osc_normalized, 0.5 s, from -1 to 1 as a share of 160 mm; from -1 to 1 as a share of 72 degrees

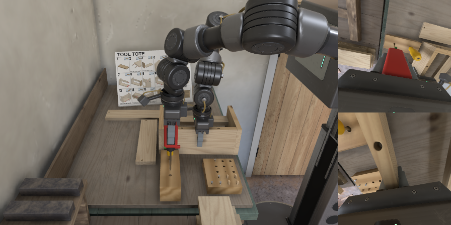R 503 44 114, 0 0 -100, 0 -100 0, 18. L 618 205 258, 2 0 -100, 0 -100 0, 42. Base. Camera 631 883 741, -1 -86 -51, -100 1 1

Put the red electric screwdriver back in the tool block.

[-0.004, 0.001, -0.185, 0.000, 0.000, 0.000, 1.00, -0.003, -0.003, -0.190, 0.000, 0.001, 0.007, 0.41, 0.000, 0.000, 0.000]
